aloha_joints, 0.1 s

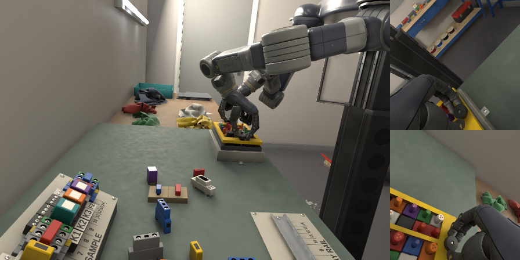R joints 66 27 -113 128 -9 -100 63, 356 -121 936, 0 1 -100, 97 -23 0, 17, tips 10 31 124, 24 63 125, 6 62 124, -10 41 57, -22 41 52. L joints 17 75 -98 80 106 -102 -128, 357 77 936, 0 0 -100, 98 -22 0, 17, tips 14 -31 124, 24 -65 126, 6 -60 124, -10 -41 57, -22 -41 52. Torso joints 647. Base. Camera 588 900 1179, -9 -96 -28, -99 7 8
[0.304, 1.317, -1.719, 1.388, 1.849, -1.783, -2.232, 0.17, 0.014, -0.031, 0.124, 0.024, -0.065, 0.126, 0.006, -0.060, 0.124, -0.010, -0.041, 0.057, -0.022, -0.041, 0.052, 1.151, 0.465, -1.970, 2.237, -0.156, -1.751, 1.107, 0.18, 0.010, 0.031, 0.124, 0.024, 0.063, 0.125, 0.006, 0.062, 0.124, -0.010, 0.041, 0.057, -0.022, 0.041, 0.052, 0.647, 0.000, 0.000, 0.000]

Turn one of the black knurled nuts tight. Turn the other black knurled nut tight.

[0.288, 1.333, -1.738, 1.383, 1.847, -1.796, -2.286, 0.03, 0.014, -0.038, 0.122, 0.023, -0.055, 0.123, 0.006, -0.061, 0.124, -0.010, -0.043, 0.056, -0.022, -0.042, 0.051, 1.100, 0.420, -1.930, 2.219, -0.210, -1.807, 1.125, 0.04, 0.020, 0.043, 0.121, 0.023, 0.057, 0.123, 0.006, 0.060, 0.124, -0.011, 0.042, 0.056, -0.021, 0.041, 0.052, 0.648, 0.000, 0.000, 0.000]
